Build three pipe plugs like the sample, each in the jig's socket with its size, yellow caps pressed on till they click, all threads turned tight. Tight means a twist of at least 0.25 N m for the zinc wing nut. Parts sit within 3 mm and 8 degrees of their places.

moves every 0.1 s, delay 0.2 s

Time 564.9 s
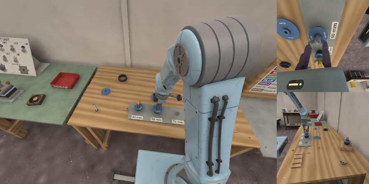C549 R537639348500600500531500405032e536524298

R501513500500489501500
R500510500
hold
R500500500500501500500
hold
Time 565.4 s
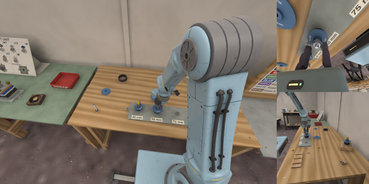C549 R538643349500600500557500418032e539525301

R499500500500504500500
R497500499500524500500e488501497
R494500498500545499500
R492500498500553499500
R493500500500555500500
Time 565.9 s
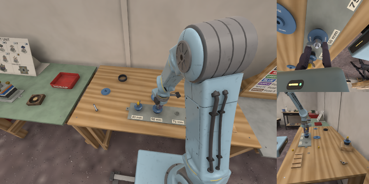C549 R537643348500600500534500406032e537525301

R493501502500555500500e477505498
R493501503499555499500e473507498
R494500504499555499500e474508498
R495500505500555500500e474509499
R496501507500557500500e473511500
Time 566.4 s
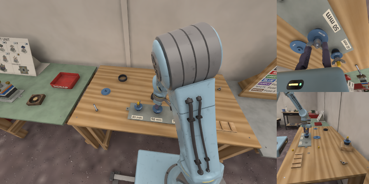C549 R533643349500600500437500423032e525528299

R498501508499555499500e473513501
R500501508499555499500e472515502
R501501507500555500500e471517502
R502501507500556500500
R504501507500556499500
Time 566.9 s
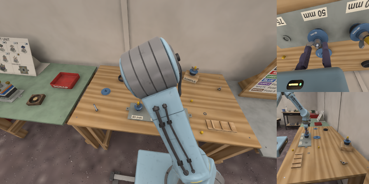C549 R532643352500600500401500517032e510534299

R505501506500555499500
R505500504500547500500e476521505
R501497501500508500500
R497493498500466500500
R496491495500448501500
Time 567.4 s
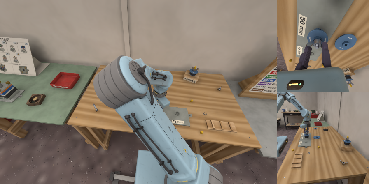C549 R534643355501600500454500589032e495545300

R496491494500445501500e530475491
R496494493500444500500e528480492
R498498492500444500500e528483495
R500500492500444500500e529485497
R502500492501444500500e528486498
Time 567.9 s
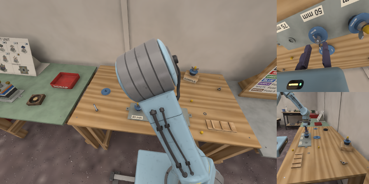C549 R532639353500600500401500512032e509534297

R503499493501445501500e527488499
R505499494500445501500e526490500
R506500495500444500500e524493501
R506500496500444500500e523494501
R507500498500445500500e522495502
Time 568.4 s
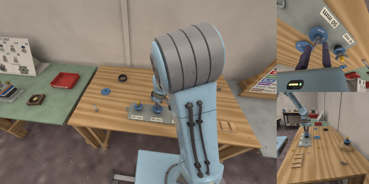C549 R534639349500600500450500414032e526526296

R508500499500445501500e520496503
R507500501500444501500
R507501502501448501500
R505507502501468501500
R502512501500489500500
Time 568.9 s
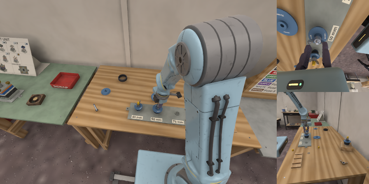C549 R537639348500600500540500409032e535524297

R499510500
hold
hold
hold
R497500499500524500500
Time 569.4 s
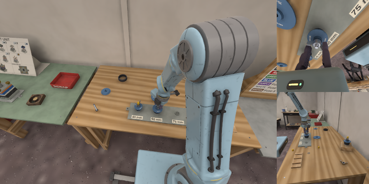C549 R538643349500600500557500418032e537525301

R494500498500547500500e482502496
R492500498500556500500e476503496
R492501500500555499500e477504497
R493501502499555499500e477506497
R493500503499556500500e475507497
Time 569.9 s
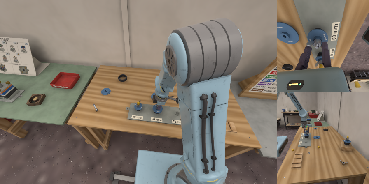C549 R535643348500600500494500400032e531526300

R494500504500556500500
R495501505500555499500
R496501507499555499500
R498501508499556500500e470515501
R500501508500555500500e469516501
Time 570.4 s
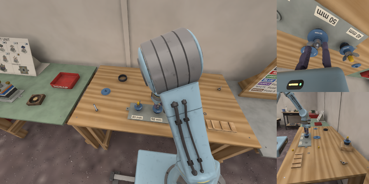C549 R532643350500600500410500456032e518530298

R501501507500556499500e469518502
R502501507500554499500e471519503
R504501507500554500500e472522504
R505501506499556500500e472524506
R505500505499548500500e477521505
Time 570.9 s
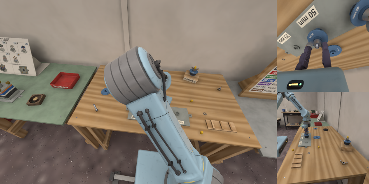C549 R533643354500600500424500565032e499541300

R501497501500510500500e496502499
R497493497500466500500
R496490494500447500500
R495491494501444501500e530474490
R497495493500443501500e530478493
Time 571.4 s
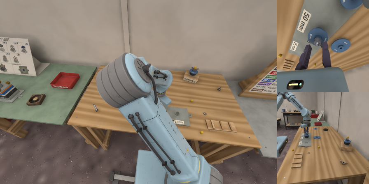C549 R532641354500600500420500560032e501539298

R499498492500444500500e530481496
R500500493501445500500e529484497
R501499492501444500500e529486498
R503499493500445500500e527488499
R505500494500444500500e526490500
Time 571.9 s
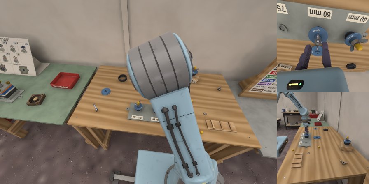C549 R532639351500600500405500470032e514531296

R506500495500446501500e524492501
R506499496500445501500
R507500498500445500500
R508500500500445500500
R508500501501445501500
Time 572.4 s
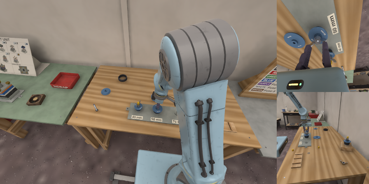C549 R535639348500600500489500401032e530525297

R507501502501449501500e516498504
R504507502500468500500e506503508
R501513501500489500500e499506511
R500510500
hold
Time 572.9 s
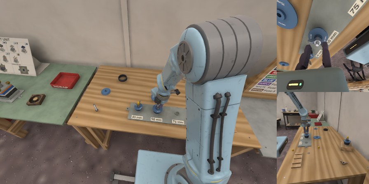C549 R538641349500600500556500417032e537525299

hold
hold
R497500498499523500500
R494500497499546500500
R493501498500554500500
R493501500500555499500e477504496
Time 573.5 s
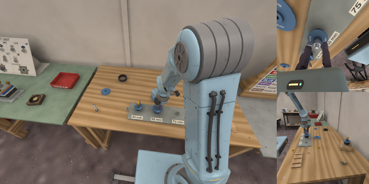C549 R537643348500600500545500411032e535526301

R493500502500555499500e473506496
R493500503500555499500e473507497
R494500504500554500500e474509499
R495501505499555500500e474511499
R496501507499554500500e473513500
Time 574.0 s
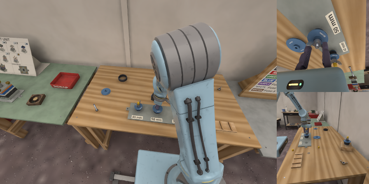C549 R533643349500600500438500422032e520529298

R498501507500554499500e472514501
R499501508500554499500e471515502
R501501507499554500500e471518503
R502501507499555500500e471521503
R503501507500554499500e472522504
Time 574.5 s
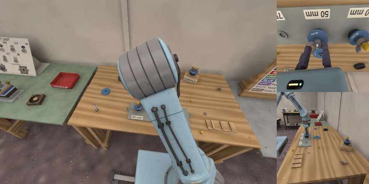C549 R532643352500600500400500503032e508535299

R505501506500554499500e472523505
R506501505500551500500e475524506
R505501504500538500500
R504500502500524500500
R503500501500518500500
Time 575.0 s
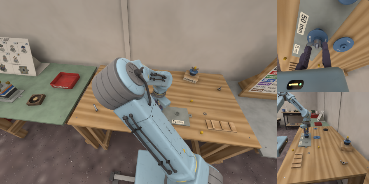C549 R534643355500600500451500587032e493547301

R503500501500517500500
R503500501500516500500
R503500500500516500500
R503500500500517500500
R503500500500517500500e490512502
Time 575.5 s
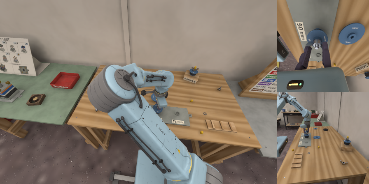C549 R535643356500600500490500599032e488553302

R502500500500517499500
R502501500500516499500
R502501500500513500500
R500500500500498500500
hold
